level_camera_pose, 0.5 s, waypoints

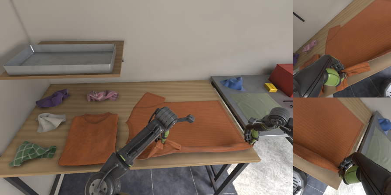R 561 711 480, 3 92 -39, -5 39 92, 0, tips 17 44 122, 23 59 126, 4 58 126, -12 52 122, -28 54 109. L 81 623 425, 3 97 -25, 13 -25 -96, 0, tips 17 -46 121, 22 -61 126, 4 -55 124, -12 -54 122, -28 -56 109. Base. Camera 777, 1 65 76, 100 -1 0
R640678370503592461495539592000t500500500i500500500m500500500r500500500l500500500 L520656356503597475513475404000t500500500i500500500m500500500r500500500l500500500 B500500500

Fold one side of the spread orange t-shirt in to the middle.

R640677377504587450495550587000t502522489i497483493m501491496 L519654373499595468497468405000t501479489i499518493m501505498
